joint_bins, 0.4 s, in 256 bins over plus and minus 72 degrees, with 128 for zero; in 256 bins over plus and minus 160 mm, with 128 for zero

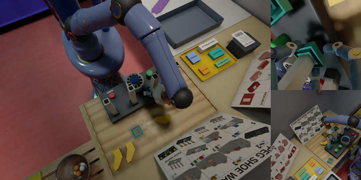R joints -38 54 -31 76 29 87 61, 465 191 90, -49 -2 -87, 47 -85 -24, 50, tips 0 -37 147, 21 12 143, -34 19 147. Torso joints 520. Base. Camera 660 16 726, -37 14 -92, 48 88 -6

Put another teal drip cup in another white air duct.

128 128 128 128 128 128 128 100 128 122 129 130 129 128 121 134 130 128 128 128 128
